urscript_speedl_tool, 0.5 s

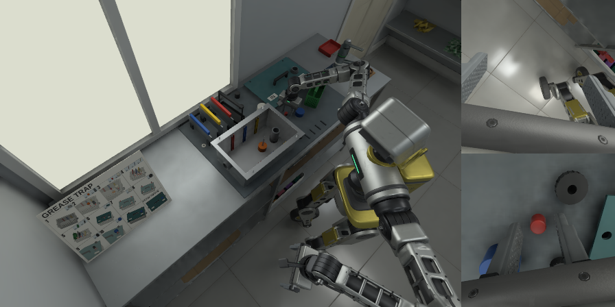R 322 1186 974, 0 100 0, -83 0 56, 38. L 201 956 144, -26 95 17, 35 -7 94, 110. Base. Camera 1219, 1 86 51, 100 -1 0

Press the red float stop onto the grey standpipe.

speedl(in_tool([0.000, 0.000, 0.014, 0.00, 0.00, 0.00]), a=5) # right
rq_move(167) # right
speedl(in_tool([0.000, 0.000, 0.000, 0.00, 0.00, 0.00]), a=5) # left
rq_move(0) # left
set_base([0.000, 0.000, 0.000])
